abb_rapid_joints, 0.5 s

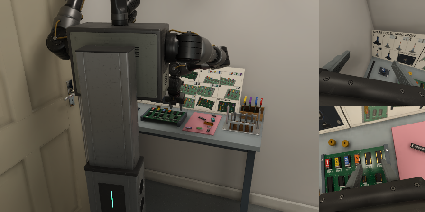R joints 73 23 -106 104 -66 -49 -7, 529 -155 77, 49 -2 -87, -10 -99 -3, 49. L joints 145 -2 -125 121 -73 -4 -167, 553 141 498, 74 31 -60, 5 -91 -41, 110. Torso joints 840. Base. Camera -1029 -364 749, 90 18 -39, 19 -98 -1
T_ROB_R: MoveAbsJ [73.0,23.0,-106.1,104.3,-65.8,-49.4,-7.3], vmax, fine, tool0;
T_ROB_R: g_MoveTo 48.5;
T_ROB_L: MoveAbsJ [145.3,-2.2,-125.3,120.6,-72.8,-4.5,-166.5], vmax, fine, tool0;
T_ROB_L: g_MoveTo 110.0;
Set_torso [839.5];
Set_base [0.0,0.0,0.0];

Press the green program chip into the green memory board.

T_ROB_R: MoveAbsJ [75.2,42.1,-108.6,115.0,-62.2,-31.4,-25.3], vmax, fine, tool0;
T_ROB_R: g_MoveTo 48.4;
T_ROB_L: MoveAbsJ [145.1,-2.1,-125.4,120.5,-72.7,-4.6,-166.6], vmax, fine, tool0;
Set_base [0.2,0.0,0.0];
